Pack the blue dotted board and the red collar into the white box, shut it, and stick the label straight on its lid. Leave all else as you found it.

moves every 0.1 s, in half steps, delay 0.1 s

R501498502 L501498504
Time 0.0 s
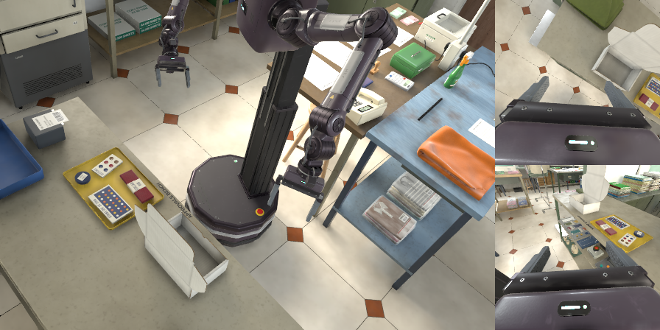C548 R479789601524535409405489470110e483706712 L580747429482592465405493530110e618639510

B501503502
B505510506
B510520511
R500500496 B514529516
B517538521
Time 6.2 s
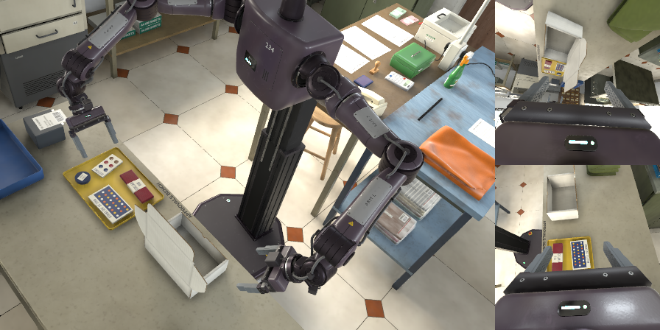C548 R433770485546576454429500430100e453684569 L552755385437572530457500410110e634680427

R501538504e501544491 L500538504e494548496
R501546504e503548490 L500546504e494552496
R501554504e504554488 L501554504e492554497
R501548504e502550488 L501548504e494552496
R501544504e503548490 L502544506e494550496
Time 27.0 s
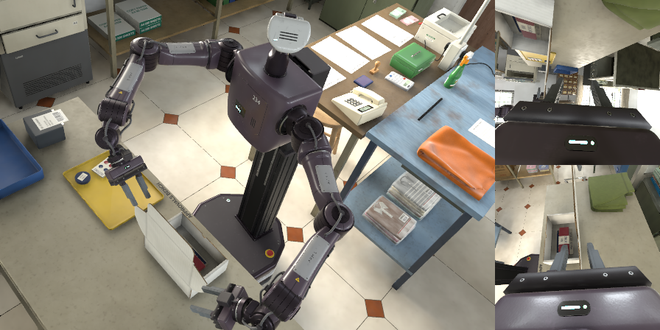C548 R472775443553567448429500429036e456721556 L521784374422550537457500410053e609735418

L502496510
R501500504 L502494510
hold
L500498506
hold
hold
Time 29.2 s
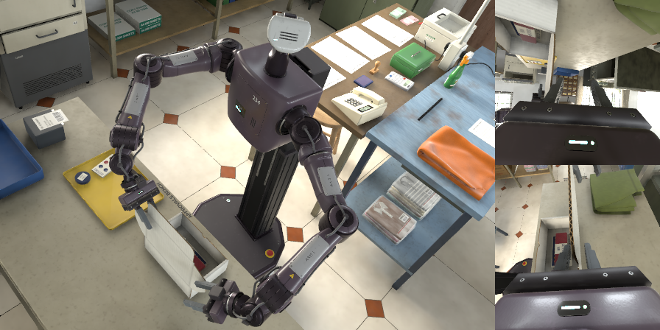C548 R484788431553567448430500429013e461728544 L516792381422551536458500409053e614740420

hold
hold
hold
L514498514501504504500
L527498524503508507500
L530500531504510509500
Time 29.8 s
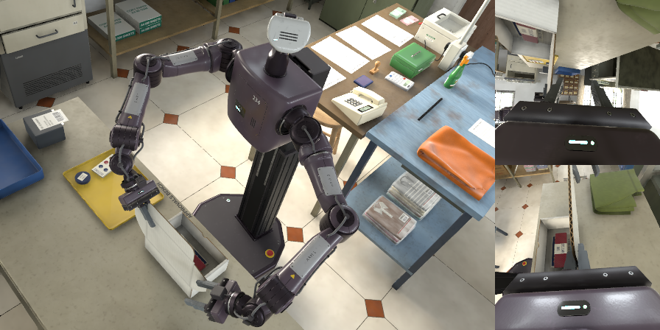C548 R484788431553567448430500429003e461728544 L519792383422548539455500411053e616740420

L525498535504514511500
L518498536506514510500
L511498534507514512500
L504500537509516512500
L500498537508516510500
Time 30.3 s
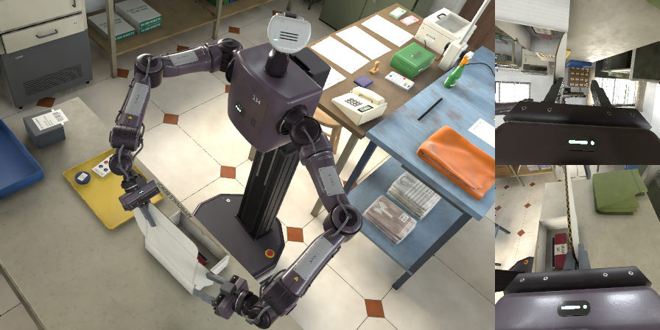C548 R484788432554567449431501427004e462727543 L523792391423537552444500417053e616740420

L494498539506516510500
L490498540506516510500
L488498539508516510500
L483498539508516510496
L475498540507512508500
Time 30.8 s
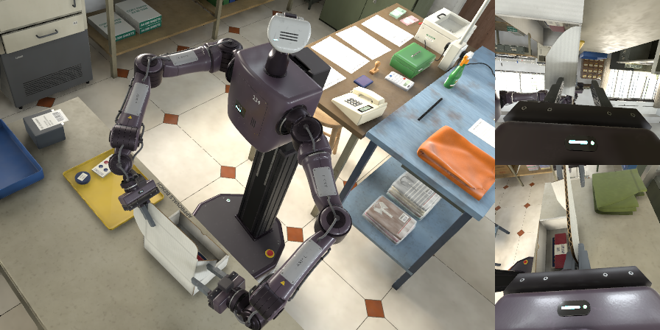C548 R484788432554567449431501428003e462728544 L521792399428525565433500426053e608740418

L469498540507510506487
L463498538
L457498532501502502477
L461498526
L465498520
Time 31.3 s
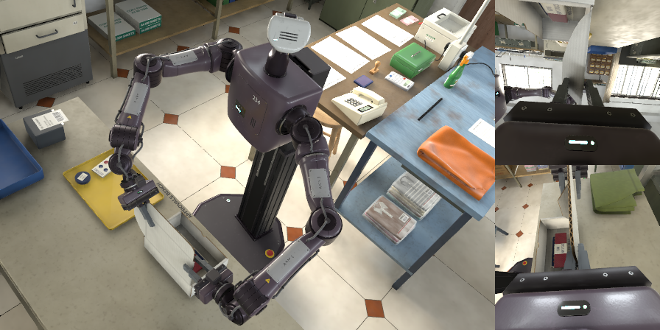C548 R483788432553567448429500429003e461728544 L512792407431521569429500429030e604744418

L479498513
hold
hold
L500498504498500501470
hold
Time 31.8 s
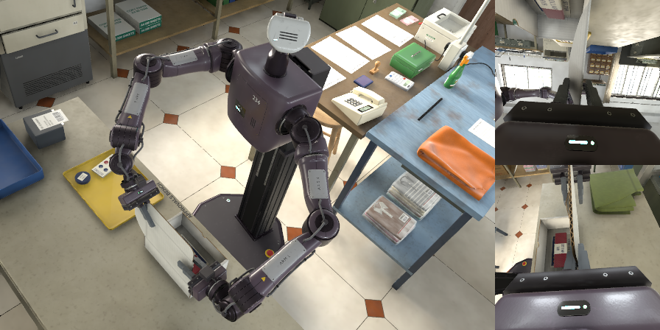C548 R483788431553567447429500429003e461728544 L509792408431521569429500429030e603745418

hold
hold
hold
hold
L500496506
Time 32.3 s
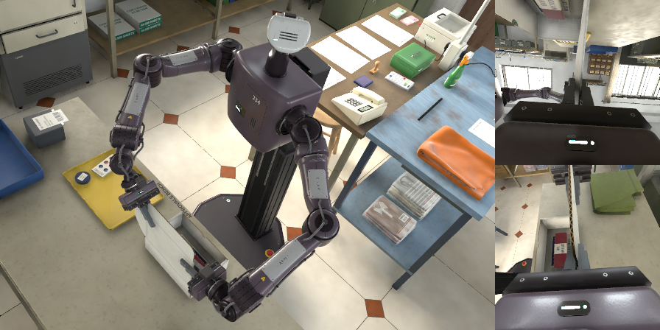C548 R484788431553567448430500429003e461728544 L509793408431521569429500430009e602745418

hold
L500496504500498500500
hold
hold
hold
R501500504500500500513
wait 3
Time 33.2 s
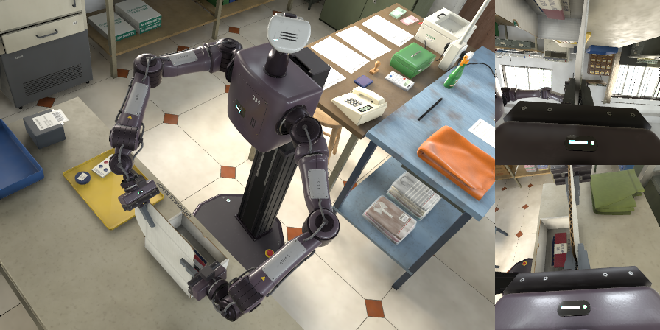C548 R484788432553567448430500429011e461728544 L509792408431521569429500429008e603745418

R498498507
R488502518
R474506532500500500507
R459514549 L500498506
R451518560500500500503
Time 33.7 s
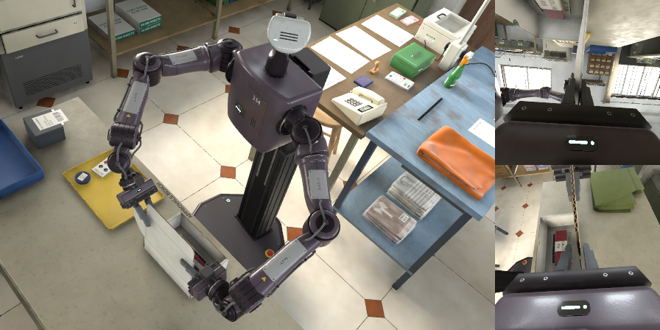C548 R480790436553567448430500429023e459728549 L509792408431521569429500429008e603745419

R454518568
R470516570
R508510559
R546504544500500500500
R565504528498500501500 L506498504494498507500
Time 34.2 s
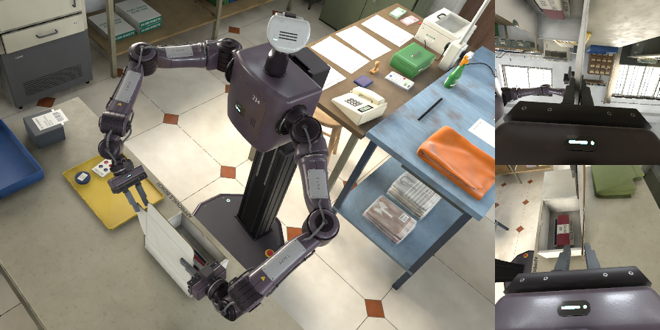C548 R474794452553567447429500429027e453730564 L509793409432521570428500430009e602745418

R571508515 L509498507487496511500
R563510507499498503500 L513500512484494515500
R551512503497498503500 L514502514483494517500
R538510502 L514504518481496518500
R529514508496500501500 L514504518481498518500
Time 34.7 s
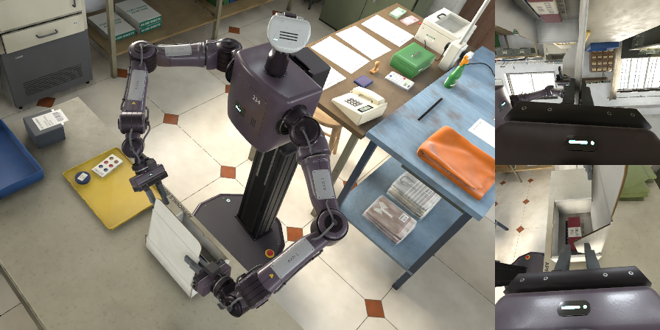C548 R489796455551567446429497429026e453734567 L512793411429521567430483431008e614747421

R523514510497500503500 L514506520481498518500
R519514510497500503500 L514506520481498518500
R519516510497500503500 L516508519481500518500
R518518512496500501500 L516510519481500518500
R514518514496498501500 L516510519483500517500
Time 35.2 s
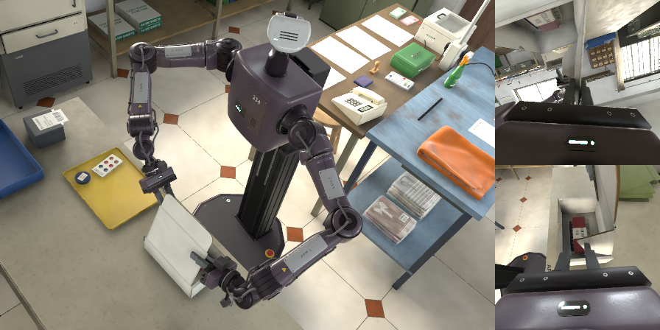C548 R494801457549567444429493430026e453737570 L516795415425520563435460435008e624747425

R512518515497500503500 L517512521483500517500
R511520513497500503500 L516512519483500517500
R511520513497500503500 L516514519483500517500
R509520512497500503500 L514514518483500517500
R509522512496500501500 L514516518481502518500
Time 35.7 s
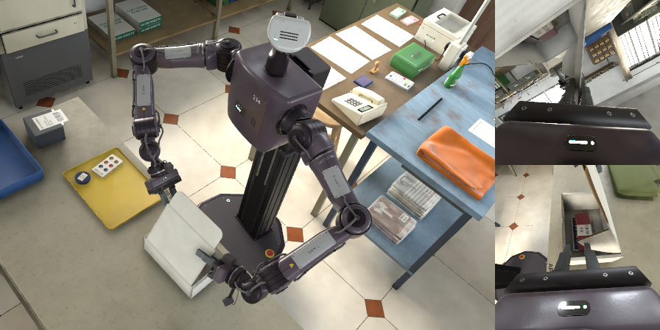C548 R497807460547567443430489430026e453740572 L520798419422517560444440443008e630745428

R507522512496500501500 L514518518481502518500
R501518514497500503503 L515518516481500518500
R481498527498500505500 L516520517480500521500
R463476536497500508513 L515520516480500521500
R470450523495504519500 L510514513488500513500
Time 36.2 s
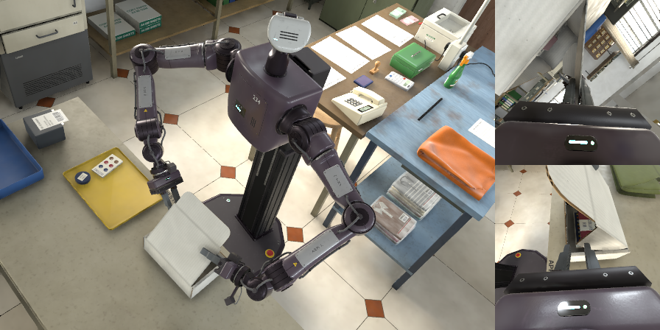C548 R495810465545567441430485430026e453739579 L524803423419513557457421457008e633745430

R492432501492506529518 L506506509495500504500
R504426490490506534500
R506426487489508537511 L503500501498500501500
R506426487491508536500
R509428484491506536506
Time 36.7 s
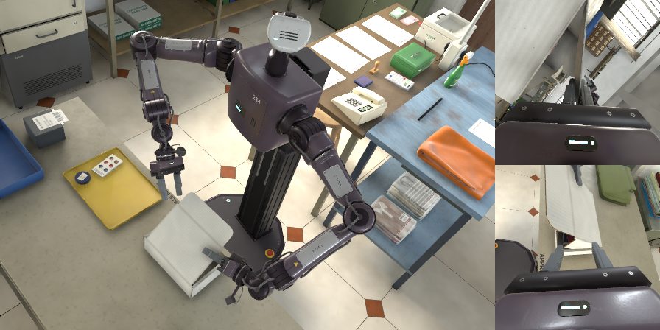C548 R493791464521571433434459437060e452729579 L525805424419512557460418460008e633746430

R530438467491506532500
R553454449494504522500 L503500501499500503500
R570478433496502512500
R577496429e533488388
R580504430
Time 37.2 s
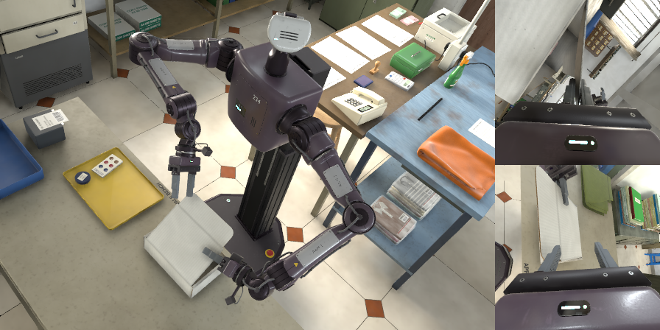C548 R506780451504569428442443442066e456721555 L525805424419512557460417461008e633746430

R578504430
R573508441
R566514455
R549524478
R533532497
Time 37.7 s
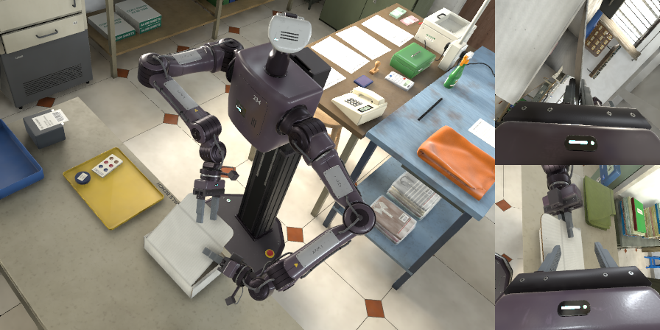C548 R526783434503570428442443442066e468723534 L525805424419512557460417461008e633746430

R521536509
R513540512
R506544510
R500548504
R491548495
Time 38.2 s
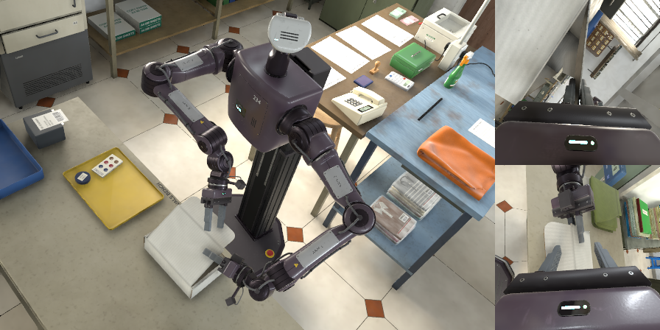C548 R530793435504569428442443442065e469728533 L525806424419513557460417462008e633746430

R485544489 L500494504
R482538488 L500498506499500503500
R482536488 L501500508498500505500
R485530489 L504502509497500508500
R486522491 L506504510497500508500
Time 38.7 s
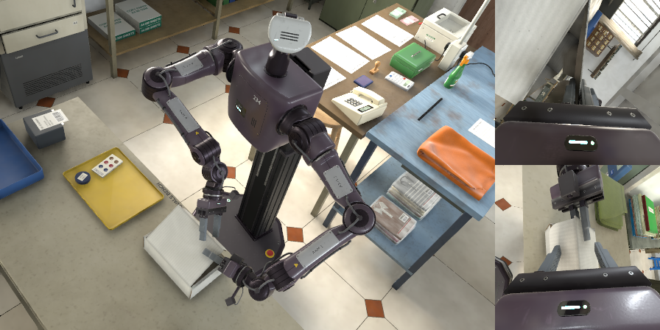C548 R526803432504569428442443442066e470732532 L525806424418512556462415464008e633746430

R487516494 L508506510496500506500
R490514497 L506506510494502507500
R494514500 L506508510495502509500
R496512501 L508508510495502509500
R496512501 L508506510496502506500
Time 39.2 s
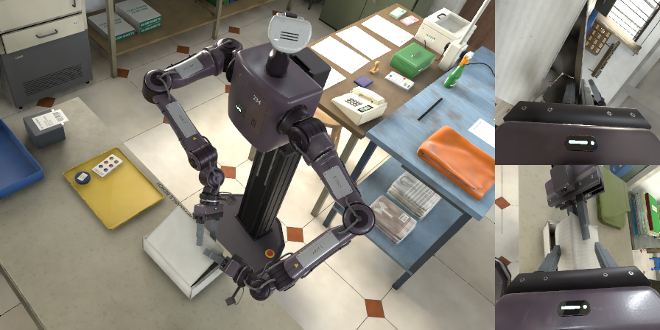C548 R525807431504570428442443441067e470734532 L526808425417510555469410469008e634747430

R496510501 L508506510496502506500
R496510501 L506508510494502507500
R497512503 L506508510494502507500
R497510503 L506508509496502506500
R497508503 L506508509498502505500
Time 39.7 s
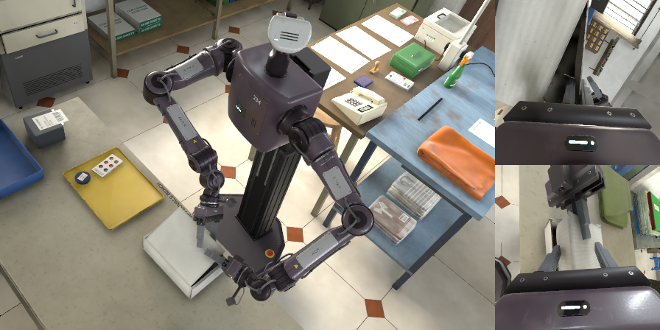C548 R526810431504570428442443441067e471735531 L526810426417508555474407475008e633749431

L506504509499502503500
hold
hold
R497500503504500499500
R498500507507502495500
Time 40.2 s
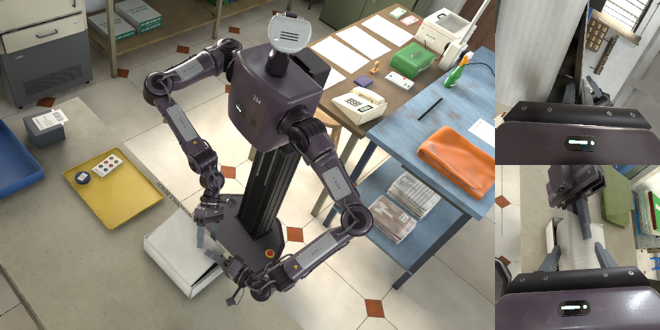C548 R526811431505571429442445441067e471736531 L526811426417508555476406476008e633749431

R499500509508502493500
R500500511509500490500
R500498511509500490500
R503498512509500490500
R505500513511500489500
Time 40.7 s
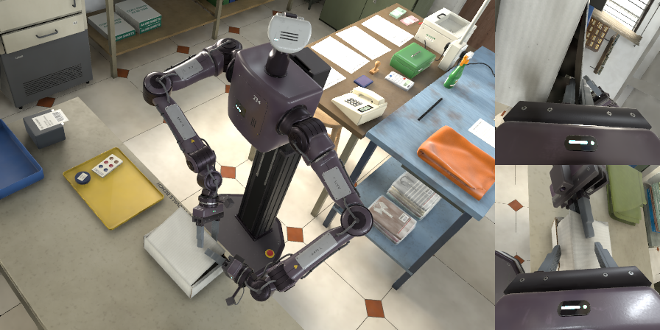C548 R527812434511576436437455437066e470736532 L527811426417508555475406476008e633749431

R507500512511500489500
R506498510510500492500
R506498509508500493500 L503500503501500502524
hold
hold
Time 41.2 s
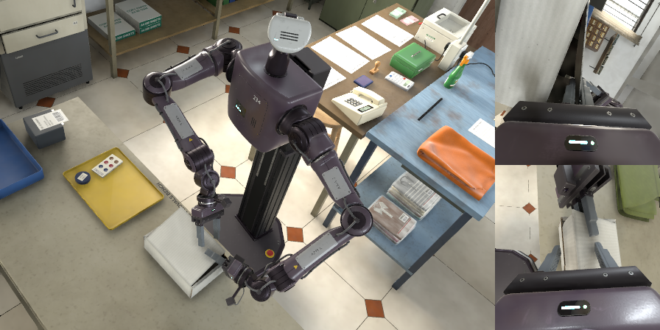C548 R528811435517579442434465434066e470737532 L527811426417508555475406476008e633749431

R500500504502500499500
hold
hold
R501500504
hold
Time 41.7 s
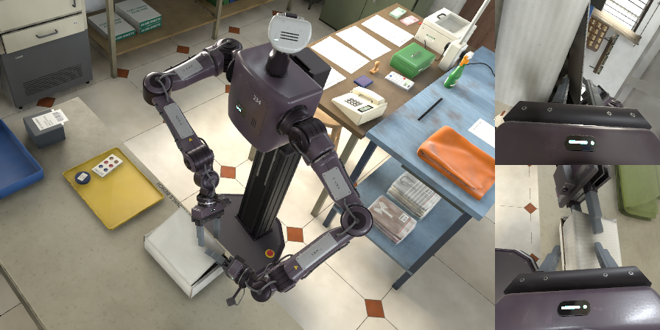C548 R528812435517580442434466433066e470737532 L527811426417507555476406476033e633749431

L503496501
L512498491
L523498478
L535498469
L542498464
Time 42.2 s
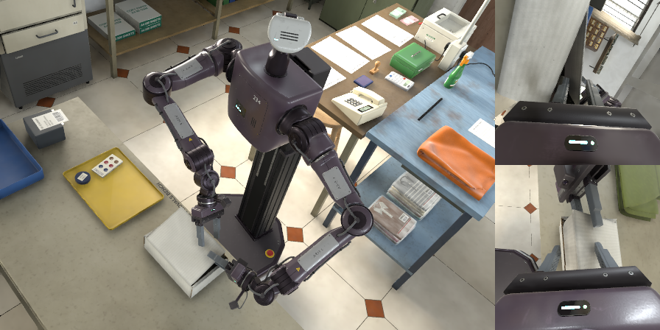C548 R528811436517580442434466434067e470737532 L532811422417507555476406476032e634748431

R501504504 L541496462
R502510506 L539494463501500497500
R505524507 L535490464503500497500
R506532509 L532486466505500496500
R505532507 L522484474506500493500
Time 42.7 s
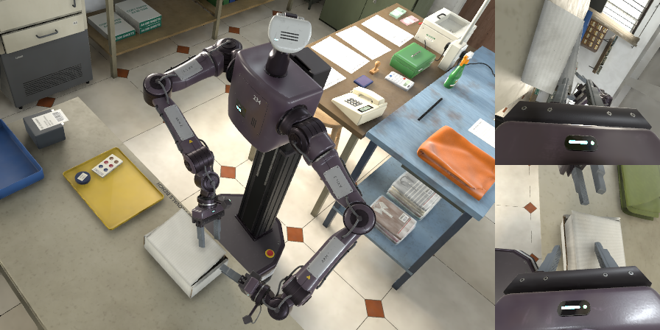C548 R529816436517580442434466433066e471739532 L542810411417508555473407473032e634746430

R502526506 L512482482506500493500
R501522504 L508482488506500493500
R501518504 L506482489506500493500
R501516504 L503482492506500493500
R501514504500500500500 L502484495505500496500
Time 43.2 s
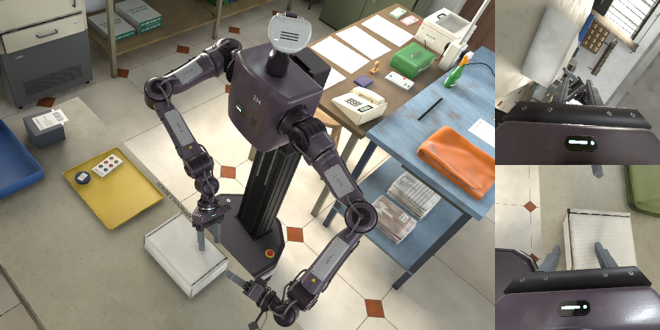C548 R530822437517580442434466433066e472742532 L544806406418510556467411468032e634743430

R500508504 L502490499
hold
R500506504
hold
R498504505
R491494514 L498492507492502501500
R478478526 L495488509483506505500
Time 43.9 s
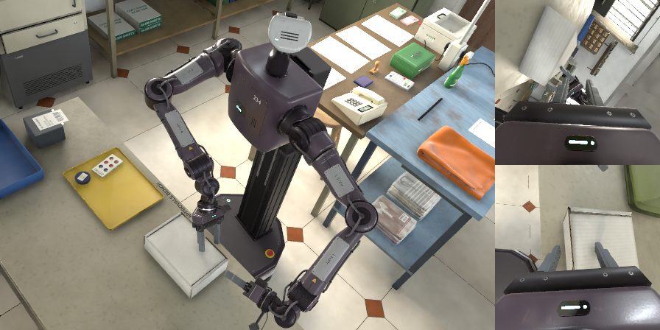C548 R529822437517579441434465434067e471742533 L544805405418510556467411468032e634742429

R460456540 L488482513470512510500
R447440551501504497500 L485478517460516514500
R438444561502510493500 L486476519456518513500
R433452565499516487497 L488480518454518514500
R427466570502524482500 L487482516452518515500
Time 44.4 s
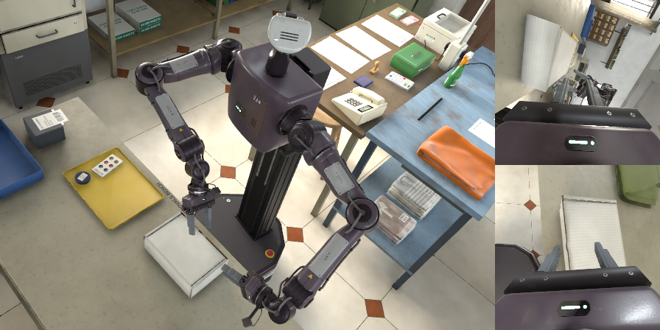C548 R516810450517579441429468437066e458735551 L540801408424521561475403503032e632735426

R423478571502532478500 L485484517452520515503
R422486574503536475500 L485484517452522515500
R421488577502538473496 L484486515450522515505
R419488577500538474500 L484490513450520515500
R421490577500538474500 L484492513451520517500
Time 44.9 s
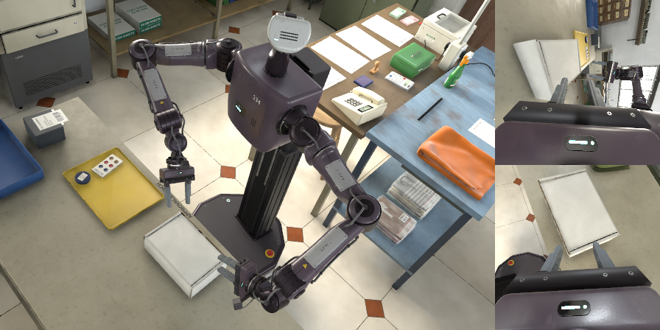C548 R494805469515577438408488463059e452735583 L536797411431540561493413549037e631731426

R420490575502538473500 L484492513451520517500
R420488575502536473496 L483494511452520515504
R420490575502536473500e524486594 L484496508452518515500
R418492576500538474500e530484587 L484498508451518517504
R418492576500538474500 L484500508451520517500
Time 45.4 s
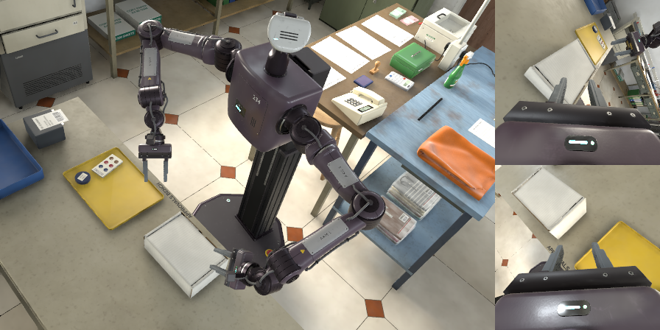C548 R472803490511575434401513498055e458733611 L531796413435556551517445582045e634729427

R420490575500538474497 L484500508452520515503
R418492576498538473500 L483502507452518515500
R418494576497538471500 L483502507454518514500
R418494576497538471500 L487502505462516513500
R418494576498538473497 L491502504471512509500
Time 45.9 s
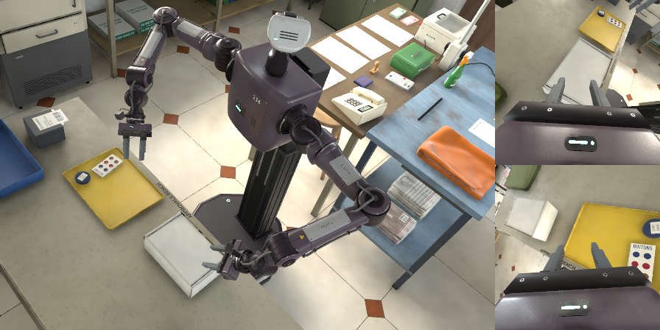C548 R449800510506571430413538532052e469730629 L526797415434566536538488592048e636727428

R418496576495538472500 L495502504483506505500
R418496576493540472500 L499498503493502503500
R418498576493540472500
R420498575493540471500
R417498574493540471500 L501500502
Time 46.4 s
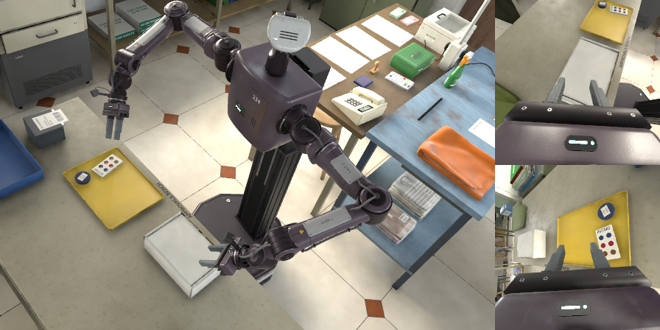C548 R426800531498567426444560557049e477729637 L525797415433567531542500591048e637726429

R417498574492540473497 L501500502
R418500576491540471500
R418502576491540471500
R418502576489540472500
R418502576489542472496
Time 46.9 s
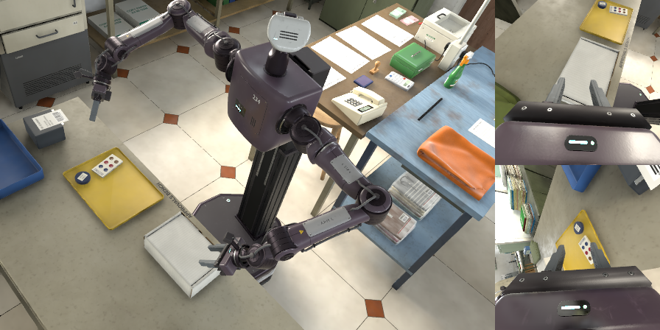C548 R403800551487563423487576564046e478729638 L525798415433567531542500591048e636727429

R418502576489542472500
R418502576489542472500
R418500576490542474500
R422502574492540473500e472506472
R436502560491532478500
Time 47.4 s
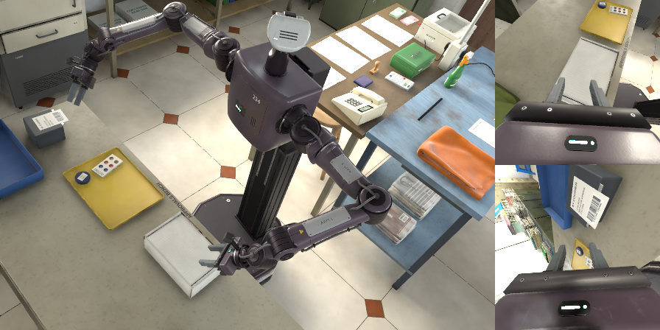C548 R380801572473560425532579552045e473731633 L525798415433567531542500591048e636726429

R450496543494524485500
R474502527498516490500
R490498513499508496500
hold
hold
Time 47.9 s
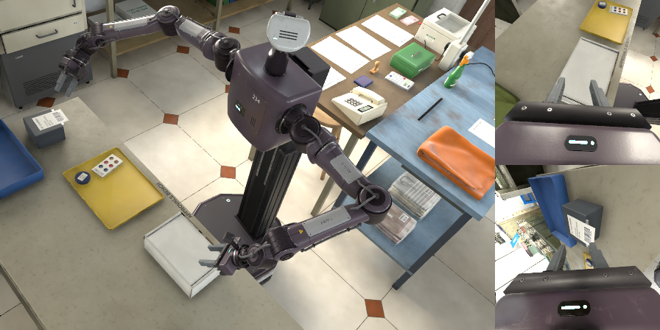C548 R370801580468560427549577542045e470732630 L525798415433567531542500591048e637726429

hold
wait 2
R502498499 L502500499
R503496497 L503500497
L503500497
hold
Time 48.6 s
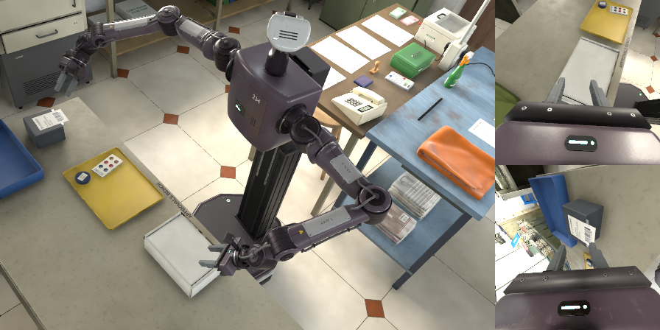C548 R371801580468560427549577542045e470732630 L525798415433567531542500591048e636727429

hold
R504512494499500503500
R508528488497500503500
R512546480495500504500
R513556473494500507500
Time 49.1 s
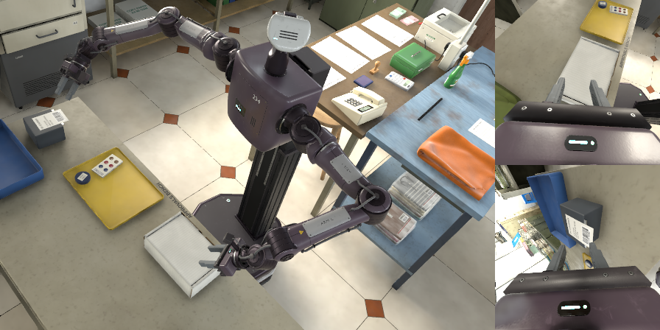C548 R372807577467558426547578540045e470734629 L525798415433567531542500591048e636727429

R510558466495500509500
R505548464494500507500
R494526468
R486508471
R486496475
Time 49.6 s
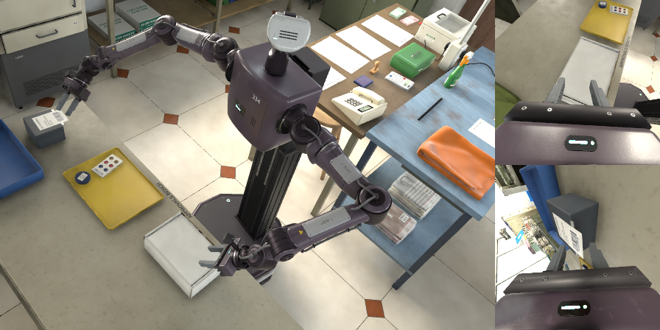C548 R371818568464554424544582537045e467741624 L525798415433567531542500591048e636727429

R490494480
R496496491
hold
hold
R502498499501500502460
